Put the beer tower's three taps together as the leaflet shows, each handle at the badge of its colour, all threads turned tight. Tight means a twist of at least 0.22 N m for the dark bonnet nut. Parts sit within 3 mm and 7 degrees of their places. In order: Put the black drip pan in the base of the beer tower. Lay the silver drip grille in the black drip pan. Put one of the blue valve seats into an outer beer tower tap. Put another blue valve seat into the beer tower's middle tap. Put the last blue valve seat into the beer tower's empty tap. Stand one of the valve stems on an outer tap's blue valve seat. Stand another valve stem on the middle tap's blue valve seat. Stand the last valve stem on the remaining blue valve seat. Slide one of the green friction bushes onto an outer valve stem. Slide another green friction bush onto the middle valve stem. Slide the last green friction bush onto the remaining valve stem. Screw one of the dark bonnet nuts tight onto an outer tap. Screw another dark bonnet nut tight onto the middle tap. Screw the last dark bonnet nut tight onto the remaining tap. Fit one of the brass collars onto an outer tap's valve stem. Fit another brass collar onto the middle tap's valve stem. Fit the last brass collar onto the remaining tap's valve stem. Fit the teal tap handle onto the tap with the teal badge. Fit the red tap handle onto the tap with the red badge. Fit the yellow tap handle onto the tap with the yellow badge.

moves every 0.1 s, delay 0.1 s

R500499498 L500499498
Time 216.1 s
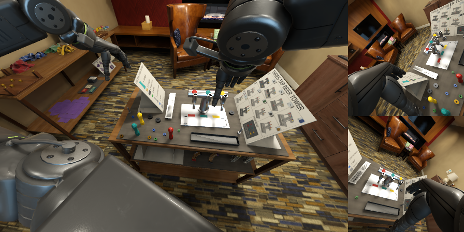C551 R529553315500600500550500587081t513490603i518589604m503590605r489590602l476588586e570489242 L447556348500600500450500413081t513510603i518411604m503410605r489410602l476412586e383529278

R500497498 L500497498
R500492498e499493501 L500492498e500493500
R501485498e500485501 L501485499e500485501
R501478498e500478501 L501477499e500478501
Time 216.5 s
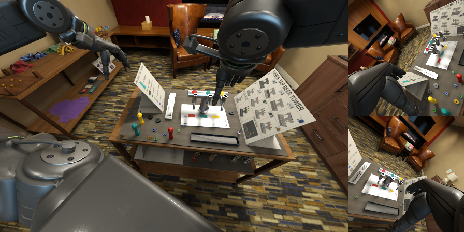C551 R529553315500600500550500587081t513490603i518589604m503590605r489590602l476588586e570489242 L447556348500600500450500413081t513510603i518411604m503410605r489410602l476412586e383529278

R501472498e500475500 L501471498e500475502
R500469498e500474500 L501468498e500474502
R500469498e499474500 L501469498e500474501
R500472498e499475500 L500472498e500475501
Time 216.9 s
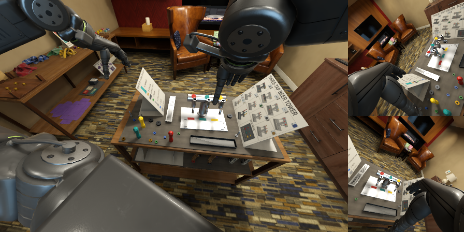C551 R529551315500600500550500587081t513490603i518589604m503590605r489590602l476588586e570488242 L447554348500600500450500413081t513510603i518411604m503410605r489410602l476412586e383529278

R501476499e499476501 L500476498e500476500
R501475499e500476501 L500475498e500476500
R501476498e500476501 L501475498e500475500
R501475498e500476501 L501474498e500475500
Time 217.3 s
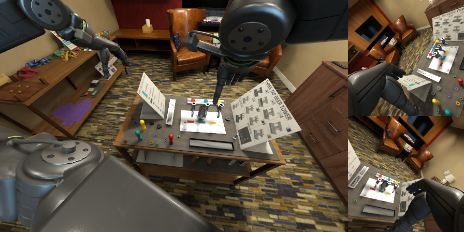C551 R529551315500600500550500587081t513490603i518589604m503590605r489590602l476588586e570488242 L447554348500600500450500413081t513510603i518411604m503410605r489410602l476412586e383529278

R501475498e499476501 L501475498e500476500
R500476498e499476501 L500476498e500477500
R500478498e499476501 L500478498e500477500
R500482498e499477503 L500482498e499477499
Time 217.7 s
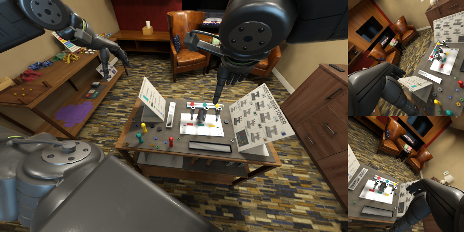C551 R529551315500600500550500587081t513490603i518589604m503590605r489590602l476588586e570488242 L447555348500600500450500413081t513510603i518411604m503410605r489410602l476412586e383529278

Re499484503 L501488498e500484499
hold
hold
L500499499
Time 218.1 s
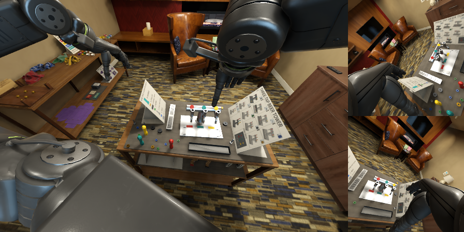C551 R529554315500600500550500587081t513490603i518589604m503590605r489590602l476588586e570489243 L447556348500600500450500413081t513510603i518411604m503410605r489410602l476412586e383529278

hold
hold
hold
B499502493
B497506478
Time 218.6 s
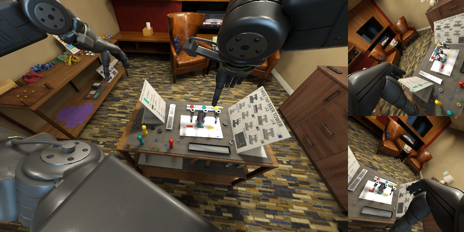C551 R529553315500600500550500587081t513490603i518589604m503590605r489590602l476588586e570489242 L447556348500600500450500413081t513510603i518411604m503410605r489410602l476412586e383529278

B496510464
B495510460
R499499499 B496508470
hold
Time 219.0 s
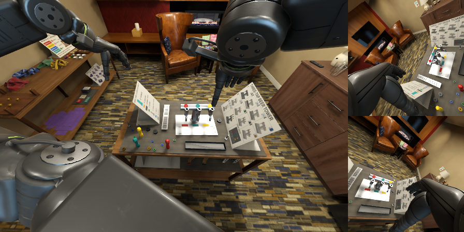C551 R529553315500600500550500587081t513490603i518589604m503590605r489590602l476588586e570489242 L447556348500600500450500413081t513510603i518411604m503410605r489410602l476412586e383529278

hold
hold
hold
hold
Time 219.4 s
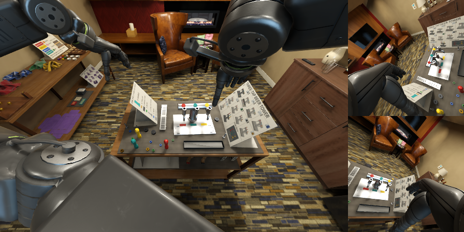C551 R529553315500600500550500587081t513490603i518589604m503590605r489590602l476588586e570489242 L447556348500600500450500413081t513510603i518411604m503410605r489410602l476412586e382529278

hold
hold
L501502499
L507511503499501501500e500507511
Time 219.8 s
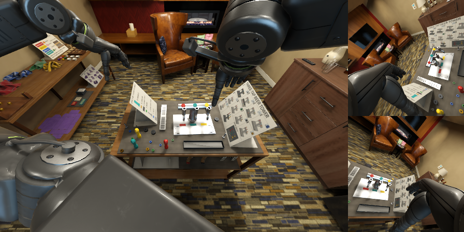C551 R529553315500600500550500587081t513490603i518589604m503590605r489590602l476588586e570489243 L447556348500600500450500413081t513510603i518411604m503410605r489410602l476412586e383529278

L514527510498503502500e502516525
L524545516498505502500e505528539
L536561518498507502500e509539549
L549574515498509502500e516548556
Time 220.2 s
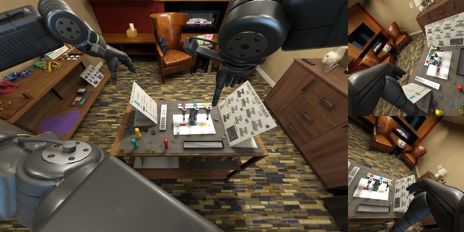C550 R529553315500600500550500587081t513490603i518589604m503590605r489590602l476588586e570489243 L452568353498600497447497415081t513510603i518411604m503410605r489410602l476412586e384538290

L562580507499512502500
L572579495501514501500
L577571484502514499500e538561548
L576560475503514497500e540554539
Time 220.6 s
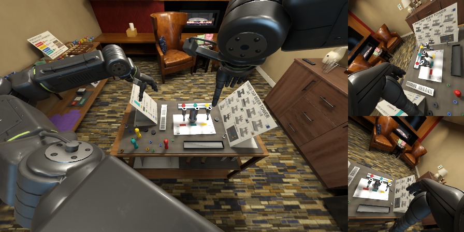C551 R529553315500600500550500587081t513490603i518589604m503590605r489590602l476588586e570489242 L475596355495600496435494424081t513510603i518411604m503410605r489410602l476412586e395559310

L567546472503513496500
L551532474503510496500
L532518482502506497500
L515508490501503498500
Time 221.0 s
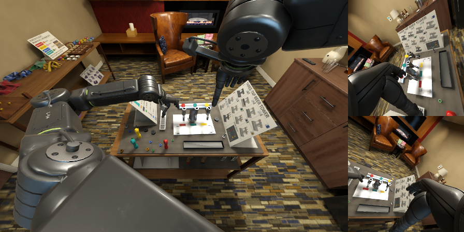C551 R529553315500600500550500587081t513490603i518589604m503590605r489590602l476588586e569488242 L496612347499600499425498434081t513510603i518411604m503410605r489410602l476412586e405572318

hold
hold
hold
hold
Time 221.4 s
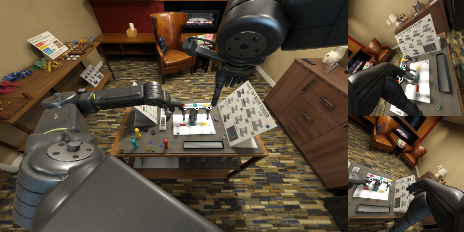C551 R529553315500600500550500587081t513490603i518589604m503590605r489590602l476588586e570489242 L499613345500600500424500436081t513510603i518411604m503410605r489410602l476412586e407573318

hold
hold
L501498497
hold
hold
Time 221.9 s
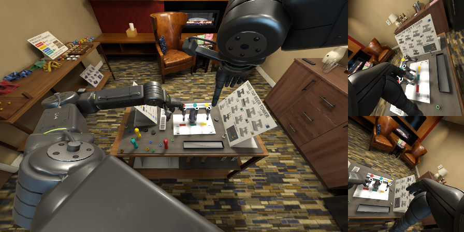C551 R529553315500600500550500587081t513490603i518589604m503590605r489590602l476588586e570489242 L499613345500600500424500436081t513510603i518411604m503410605r489410602l476412586e406573318

hold
L512502496500498500500t500497501i500503501m500503500r500503500l500502501
L524506494500494500500t500496501i500505501m500505500r500505500l500503502
L539515494500489500500t500495501m500505500r500505500
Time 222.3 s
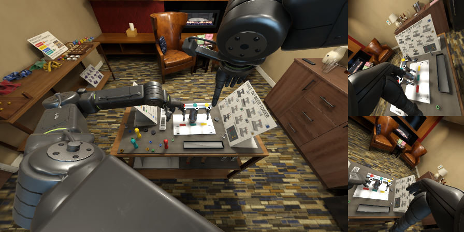C551 R529553315500600500550500587081t513490603i518589604m503590605r489590602l476588586e570489242 L501613345500600500424500434081t513509604i518413605m503412605r490412602l476413586e410576320

L548524495501485500500i500503500m500501500r500504500l500502501e552528519
L552534496501481500500t500492501i500503501m500502500l500502501e558521520
L550542497501478500500t500499500i500501500m500502500e560514518
L545549497501476500500t500494501i500503500e560512514
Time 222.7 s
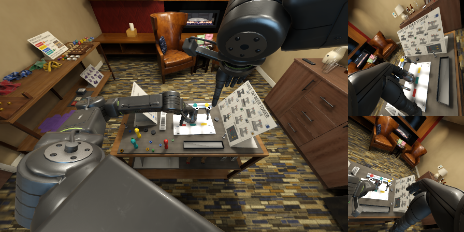C551 R529553315500600500550500587081t513490603i518589604m503590605r489590602l476588586e569489242 L517623343500600499439499421073t513502605i518418606m503416605r490417602l476416588e430585327

L540553497501476500500t500503499i500499499e559512509
L534557497502475500500e557513503
L530559496502475500500i500498500e557512499
L526562496501476500500t500501500e554517491
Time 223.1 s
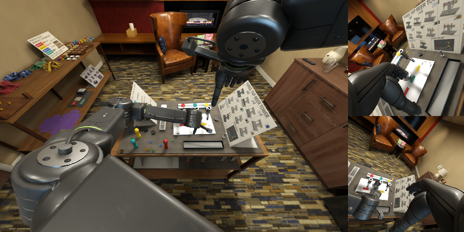C551 R528553315500600500550500587081t513490603i518589604m503590605r489590602l476588586e569488242 L531643343499600499466499406074t513504604i518417605m503417605r490417602l476417588e451589329

L523562496501478499500e550524483
L519562495501480499500e544529476
L515559495501483499500e539529473
L509549496501489500500
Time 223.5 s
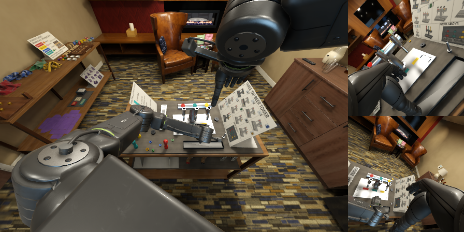C551 R528553315500600500550500587081t513490603i518589604m503590605r489590602l476588586e569489242 L540666342500600500492499400074t513504604i518417605m503417605r490417602l476417588e467599321

L504537497
L500521499
hold
L499502499
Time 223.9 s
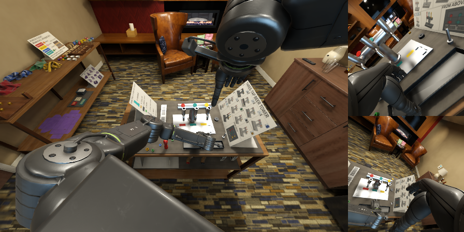C551 R528553315500600500550500587081t513490603i518589604m503590605r489590602l476588586e569488242 L541678341499600500499500400074t513504604i518417605m503417605r490417602l476417588e472603317

hold
hold
hold
hold
L499499500
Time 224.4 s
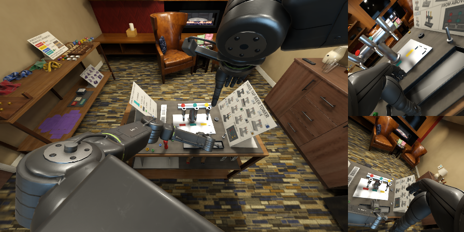C551 R528553315500600500550500587081t513490603i518589604m503590605r489590602l476588586e569488242 L541678341500600500499500400074t513504604i518417605m503417605r490417602l476417588e472603317

hold
L499499500
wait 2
L499508499
L498516499
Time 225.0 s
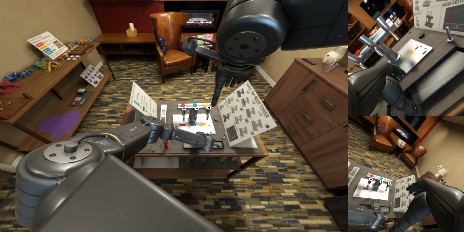C551 R528553315500600500550500587081t513490603i518589604m503590605r489590602l476588586e569488242 L541678341500600500499500400074t513504604i518417605m503417605r490417602l476417588e472603316

L497520499
L498518499
L499515499
L499513499
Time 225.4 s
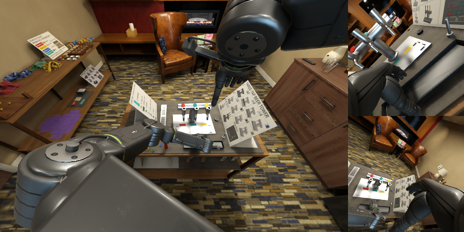C551 R528553315500600500550500587081t513490603i518589604m503590605r489590602l476588586e569488242 L541685342500600500499500400074t513504604i518417605m503417605r490417602l476417588e474606313

hold
hold
L500500499
hold
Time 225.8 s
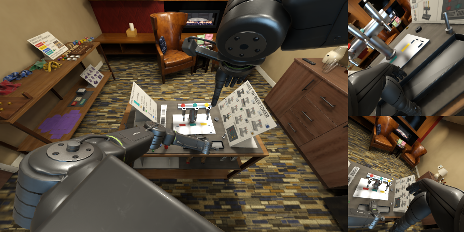C551 R528553315500600500550500587081t513490603i518589604m503590605r489590602l476588586e569488242 L541688342500600500499500400074t513504604i518417605m503417605r490417602l476417588e474607312

hold
Lt500497500i500502500m500503500r500503500
Lt500495500i500505500m500505500r500505500l500501501
Lt500495500m500505500r500505500
Lt500495500i500504500m500505500r500505500l501503501
Lt500495500i500504500m500505500r500505500l501504502
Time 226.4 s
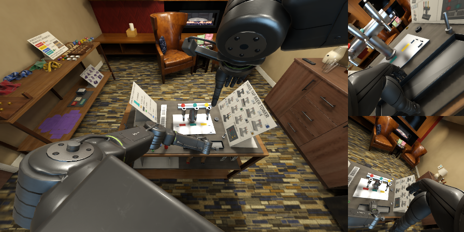C551 R528553315500600500550500587081t513490603i518589604m503590605r489590602l476588586e569488242 L541688342500600500499500400064t513499605i518422605m503422605r490422602l476418589e474607312

Lt500495500i500504500m500505500r500505500l500505502
Lt500496500i500504500m500505500r500505500l500505501
Lt500496500i500504500m500505500r500505500
Lt500501500i500504500m500501500r500505500l500506500
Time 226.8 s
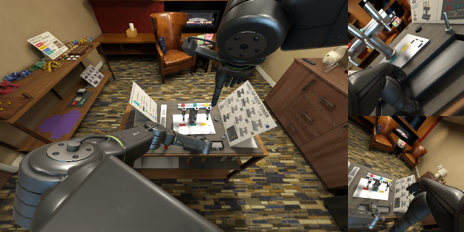C551 R528553315500600500550500587081t513490603i518589604m503590605r489590602l476588586e569488242 L541688342500600500499500400054t513494605i518427605m504428605r490428602l477426592e474607312

Li500504500m500499500r500499500l500506500
Li500504500r500499500l500506500
Lt500495500i500501500m500502500r500501500l500502500
Lt500485500i500505500m500505500
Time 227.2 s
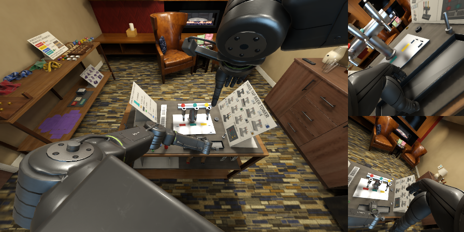C551 R528553315500600500550500587081t513490603i518589604m503590605r489590602l476588586e569488242 L541688342500600500499500400055t513496605i518430605m503428605r490429602l477433591e474607312

Lt501477498i500510499m500507499r500503500
L499497499t501476497i500512499r500503500
L499488499i500513499m500508499r500504500l500501500
L497479501500499499500e491491512
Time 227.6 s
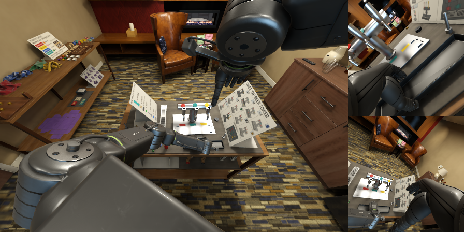C551 R528553315500600500550500587081t513490603i518589604m503590605r489590602l476588586e569488242 L540687341500600500499500400051t513493605i518429605m503429605r489429602l477433592e474606313

L488476506e483488517
L478478512500498500500
L472487521499497500500
L472495528499497500500
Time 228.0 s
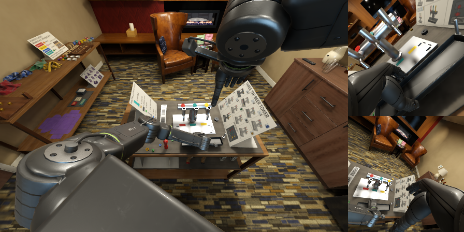C551 R528553315500600500550500587081t513490603i518589604m503590605r489590602l476588586e569489242 L534680346500600500501500400051t514493605i518430606m503430605r489430602l477433592e466603319

L480502530500498500500
L490504527
L497503517
L500500507
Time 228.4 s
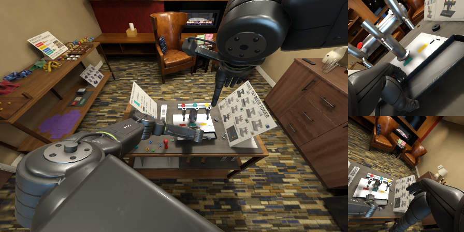C551 R529553315500600500550500587081t513490603i518589604m503590605r489590602l476588586e569488242 L530681355500600500503500400051t514493605i518430606m503430605r489430602l477433592e464601320

hold
hold
hold
L498498510t499477497
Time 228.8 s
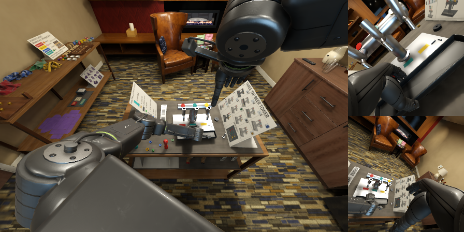C551 R528553315500600500550500587081t513490603i518589604m503590605r489590602l476588586e569488242 L530681356500600500503500400051t514493605i518430606m503430605r489430602l477433592e464601320

L498498521501500500500
L497497528
L498497527503500501500
L498498525504500501500
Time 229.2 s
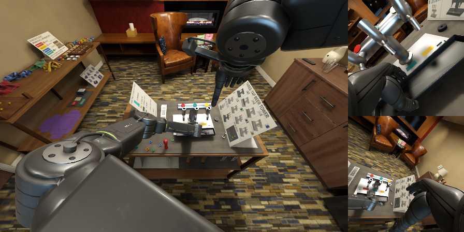C551 R528553315500600500550500587081t513490603i518589604m503590605r489590602l476588586e569488242 L529681365500600501503501400051t513493605i518430606m503430605r489430602l477433592e465600320

L499500522505501501500
L499502518505501501500
L499503514506501502500
L499503508
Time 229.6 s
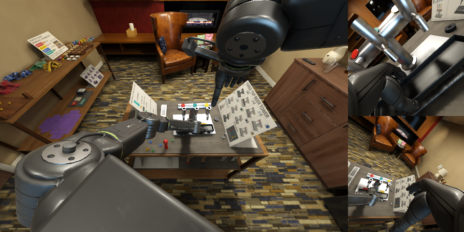C551 R528553315500600500550500587081t513490603i518589604m503590605r489590602l476588586e569488242 L528682372498600507502507400051t513493605i518430606m503430605r489430602l477433592e470600319

L499504503
L500504500
L500503499
L502501498
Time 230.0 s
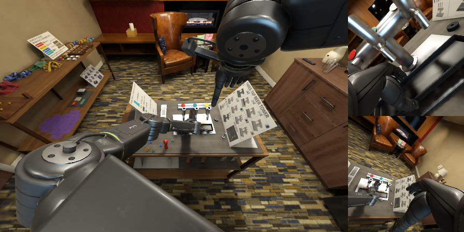C551 R528553315500600500550500587081t513490603i518589604m503590605r489590602l476588586e569488242 L528683374497600509502509400051t513493605i518430606m503430605r489430602l477433592e471601318

L503500498
L502501498501500498500
L500503498501500497500e502499500
L500502496e500499501
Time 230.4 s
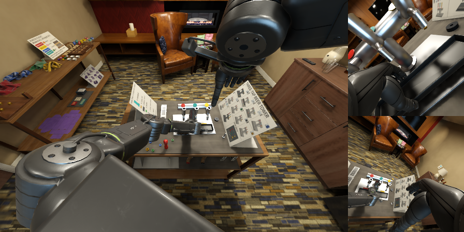C551 R528553315500600500550500587081t513490603i518589604m503590605r489590602l476588586e569488242 L529684374499600510502510400051t512493605i518430606m503430605r489430602l477433592e472601318

L500500495499501499500
L500500497496500500500
L500500499494500500500
L500501500493500499500
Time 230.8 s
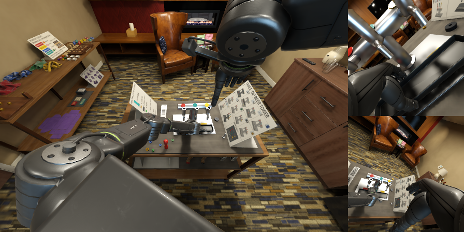C551 R528553315500600500550500587081t513490603i518589604m503590605r489590602l476588586e569488242 L529685373500600506502506400051t512493605i518430606m503429606r489429602l477433592e472601318

L499501500494500499500
L499501501496500499500
L499502501
hold
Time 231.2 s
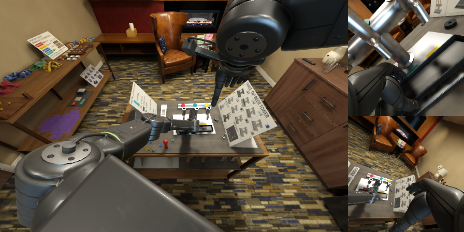C551 R528553315500600500550500587081t513490603i518589604m503590605r489590602l476588586e569488242 L529686373501600500502500400051t512493605i518430606m503429606r489429602l477433592e473600318

L500500499t501477496
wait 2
Lt501488499i500507499m500504499r500502500
Lt500500501i500500501m500501500r500501500
Lt500501500i500499500m500499500r500499500l500499500
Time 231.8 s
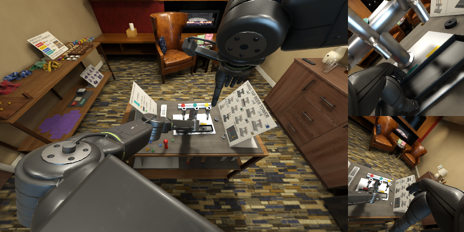C551 R528553315500600500550500587081t513490603i518589604m503590605r489590602l476588586e569488242 L529686374501600500502500400053t512495605i518429606m503429605r489429602l477433592e474601318

Lt500501500i500498500m500498500r500498500l500498500
Lt500501500i500498500m500497500r500497500l500497500
Lt500502500i500497500m500497500r500497500l500496500
Lt500505500i500494500m500493500r500493500l500490499
Lt500504500l500490498
hold
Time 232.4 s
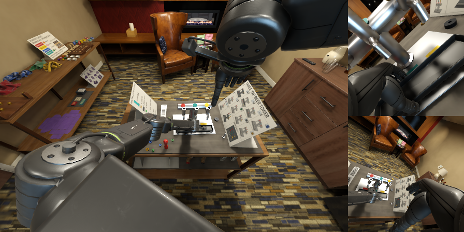C551 R528553315500600500550500587081t513490603i518589604m503590605r489590602l476588586e569488242 L529686374501600500502500400063t512499605i518423606m503423606r489423603l477424591e473601318

Lm500499500l500498499
hold
hold
L499492499
L499482499
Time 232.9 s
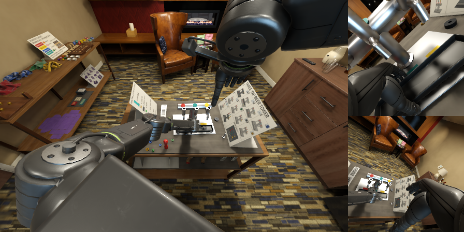C551 R528553315500600500550500587081t513490603i518589604m503590605r489590602l476588586e569488242 L529686374501600500502500400067t512501605i518422606m503421605r489421602l477422591e473600318

L500474495
L500473489
L500480476
L501491461e484500503
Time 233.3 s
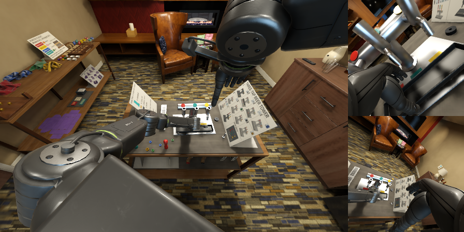C551 R528553315500600500550500587081t513490603i518589604m503590605r489590602l476588586e569488242 L529677370501600500502500400067t512501605i518422606m503421605r489421602l477422591e465598322

L501500454
L501504458
L500505470
L500503484
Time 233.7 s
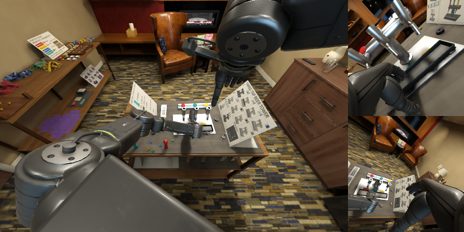C551 R528553315500600500550500587081t513490603i518589604m503590605r489590602l476588586e569488242 L529678357501600500502500400067t512501605i518422606m503421605r489421602l477422591e462600322

hold
hold
hold
hold
L500499498
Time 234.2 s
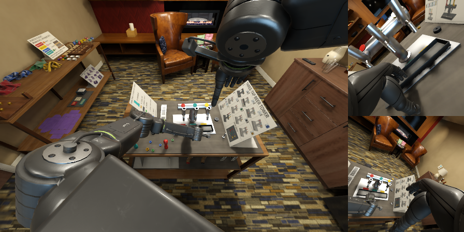C551 R528553315500600500550500587081t513490603i518589604m503590605r489590602l476588586e569488242 L529678355501600500502500400067t512501605i518422606m503421605r489421602l477422591e461600321

Le498510492
Le496517486
Le495521482
Le497520482
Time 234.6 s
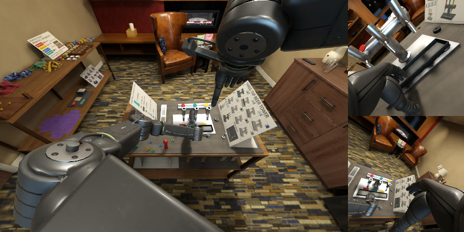C551 R528553315500600500550500587081t513490603i518589604m503590605r489590602l476588586e569488242 L529678355501600500502500400067t512501605i518422606m503421605r489421602l477422591e460605318

hold
hold
hold
hold
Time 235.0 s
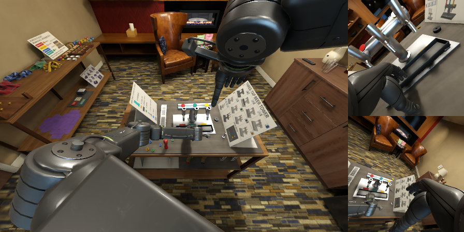C551 R529553315500600500550500587081t513490603i518589604m503590605r489590602l476588586e569489242 L529678355501600500502500400067t512501605i518422606m503421605r489421602l477422591e459608315

L489492503500499500500
L476485506500496500500
L457479509500493500500
L442477509500490500500
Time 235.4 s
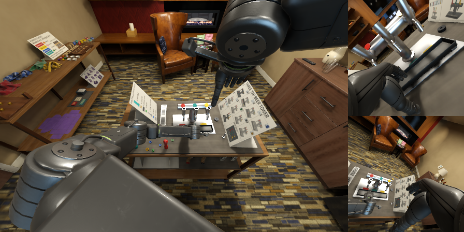C551 R528553315500600500550500587081t513490603i518589604m503590605r489590602l476588586e569489242 L521674357501600500506500400067t512501605i518422606m503421605r489421602l477422591e451607316

L432477509500488501500
L428478509500487501500
L426480507500485501500e445478501
L426482506500484501500e447469503
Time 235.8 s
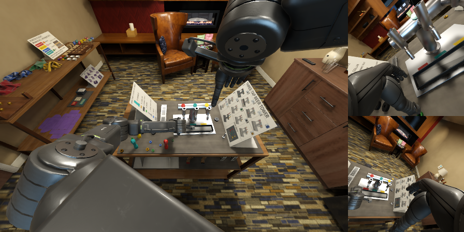C551 R529553315500600500550500587081t513490603i518589604m503590605r489590602l476588586e570489242 L497666361501600500522500402067t512501605i518422606m503421605r489421602l477422591e431601317

L426483506500483501500e450466501
L425485506499483500500e453467496
L424487505499482500500e455469491
L424488504500482501500e459469489
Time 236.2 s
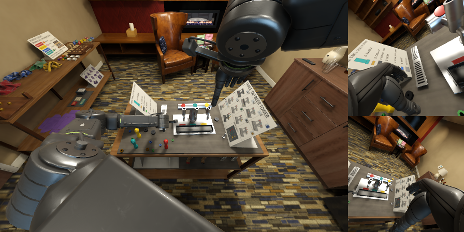C551 R529553315500600500550500587081t513490603i518589604m503590605r489590602l476588586e570489242 L470661363501600500542500409067t512501605i518422606m503421605r489421602l477422591e413589316

L424489504500481501500
L425490504500482501500
L425493503500482501500
L425495503500483501500
